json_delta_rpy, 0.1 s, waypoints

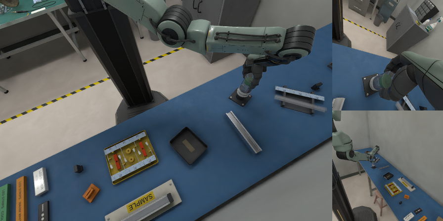R 385 593 139, 19 2 -98, -95 25 -17, 48, tips 18 21 149, 31 87 150, 8 87 149, -14 52 67. Camera 736 188 689, -48 2 -88, 22 97 -9

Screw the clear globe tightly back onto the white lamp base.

{"arm": {"position": {"x": 0.9, "y": 2.4, "z": -2.3}, "rotation": {"roll": -0.2, "pitch": 0.0, "yaw": -45.0}, "grip": 0.29, "thumb": {"thumb_x": 2.1, "thumb_y": 19.6, "thumb_z": -4.0}, "index": {"index_x": -1.0, "index_y": -8.0, "index_z": -1.0}, "middle": {"middle_x": -0.1, "middle_y": -8.7, "middle_z": -2.4}, "ring": {"ring_x": 0.0, "ring_y": 0.0, "ring_z": -0.1}}}
